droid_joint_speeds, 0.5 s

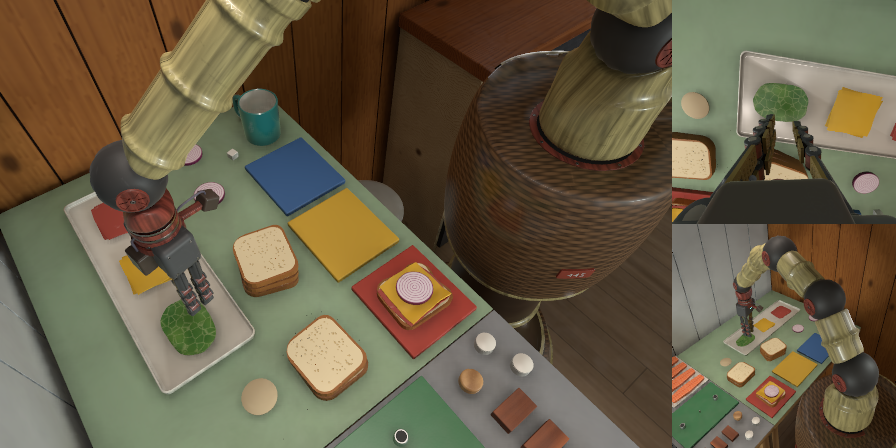R joints 73 42 25 69 0 45 -30, 241 -665 77, 0 0 -100, -68 -73 0, 28. Torso joints 292. Base. Camera 616 -441 759, -59 2 -80, 4 100 0

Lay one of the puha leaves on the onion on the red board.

[0.02, 0.15, -0.08, -0.18, 0.00, 0.11, -0.02, 0.79, 0.000, 0.000, 0.000, 0.000]
